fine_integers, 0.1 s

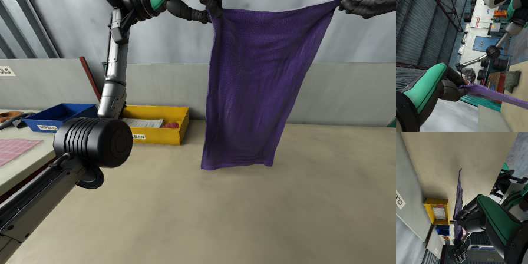R 548 -249 1328, 50 83 -24, -28 -10 -95, 0, tips 14 41 124, 23 50 126, 3 50 126, -13 47 122, -28 49 110. L 542 9 1317, 20 -88 -43, 65 45 -61, 0, tips 14 -36 125, 19 -53 126, 4 -50 126, -13 -47 122, -28 -49 110. Base. Head 6 24. Camera 171 9 1267, 82 9 -56, 10 -100 -2
54770,-24939,132769,-16998,6532,-2513,0,1436,4076,12433,2280,5040,12571,303,4959,12574,-1270,4697,12182,-2768,4884,10956,54196,883,131654,6710,21773,-12503,34,1400,-3615,12515,1929,-5294,12615,442,-5004,12584,-1250,-4722,12200,-2798,-4905,10961,0,0,0,977,4212

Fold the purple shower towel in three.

54940,-24915,132689,-16998,6542,-2495,0,1724,6176,11558,1973,3681,11978,403,4480,12340,-1270,4691,12183,-2750,4966,10952,54370,895,131508,6701,21792,-12513,0,1703,-5971,11531,1942,-3828,12027,441,-4285,12210,-1247,-4704,12192,-2790,-4902,10961,17,1,0,976,4216
